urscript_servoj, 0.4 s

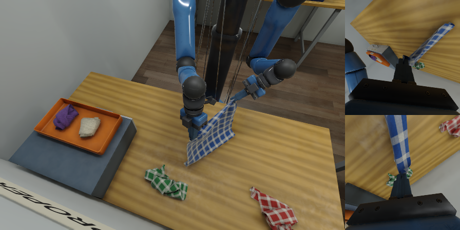R joints -23 33 94 1 -110 49, 606 9 258, 26 13 -96, 40 89 23, 2. L joints 16 -14 144 48 -108 -16, 367 133 254, 35 -63 -69, 53 74 -41, 2. Torso joints 728. Base. Camera 909 60 885, -49 -22 -84, -35 94 -4
servoj([-0.3978, 0.5830, 1.6345, 0.0165, -1.9190, 0.8480]) # right
rq_move(250) # right
servoj([0.2724, -0.2390, 2.5154, 0.8378, -1.8933, -0.2880]) # left
rq_move(250) # left
set_torso([0.728])
set_base([0.000, 0.000, 0.0000])

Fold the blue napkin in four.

servoj([-0.3581, 0.5117, 1.6843, 0.0213, -1.9238, 0.8088]) # right
rq_move(247) # right
servoj([0.0830, -0.2706, 2.5166, 0.6827, -1.8623, -0.2100]) # left
rq_move(247) # left
set_base([0.000, 0.000, 0.0002])
